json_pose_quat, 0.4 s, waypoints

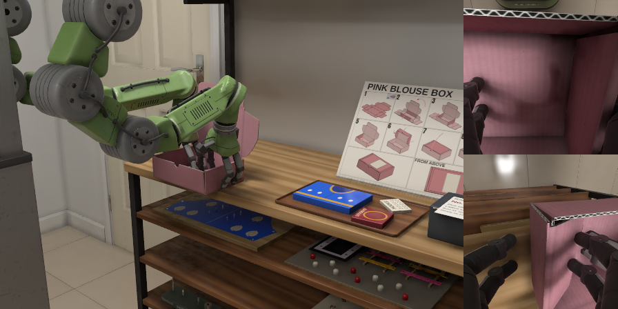R 463 -128 823, 17 31 -94, 0 95 31, 67, tips 18 -36 147, 18 47 147, -18 41 147, -18 -38 147. L 497 50 798, 0 4 -100, 4 100 4, 126, tips 18 73 147, 18 -74 146, -18 -75 146, -18 74 147. Base. Camera -516 -1045 1266, 72 64 -28, 66 -75 -1
{"right": {"position": [0.463, -0.128, 0.823], "rotation": [0.083, 0.014, 0.984, 0.158], "gripper": 0.067, "thumb": [0.018, -0.036, 0.147], "index": [0.018, 0.047, 0.147], "middle": [-0.018, 0.041, 0.147], "ring": [-0.018, -0.038, 0.147]}, "left": {"position": [0.497, 0.050, 0.798], "rotation": [0.002, -0.020, -1.000, -0.022], "gripper": 0.126, "thumb": [0.018, 0.073, 0.147], "index": [0.018, -0.074, 0.146], "middle": [-0.018, -0.075, 0.146], "ring": [-0.018, 0.074, 0.147]}, "base": [0.000, 0.000, 0.000]}

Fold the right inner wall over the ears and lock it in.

{"right": {"position": [0.463, -0.129, 0.819], "rotation": [0.085, 0.017, 0.986, 0.144], "gripper": 0.050, "index": [0.018, 0.039, 0.147], "middle": [-0.018, 0.033, 0.147], "ring": [-0.018, -0.036, 0.146]}, "left": {"position": [0.492, 0.055, 0.782], "rotation": [0.011, -0.018, -0.998, -0.060], "gripper": 0.115, "thumb": [0.018, 0.071, 0.148], "index": [0.018, -0.056, 0.152], "middle": [-0.018, -0.049, 0.152], "ring": [-0.018, 0.073, 0.147]}}
